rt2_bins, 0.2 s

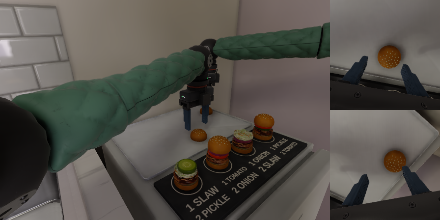R 907 -278 82, -1 1 -100, 84 -54 -1, 70. L 758 -121 66, 0 0 -100, 18 -98 0, 69. Base. Camera 304 190 337, 85 -37 -37, -41 -91 -5

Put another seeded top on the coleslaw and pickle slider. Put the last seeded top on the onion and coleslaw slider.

0 140 120 114 128 128 135 94 130 122 122 128 128 128 95 128 128 128
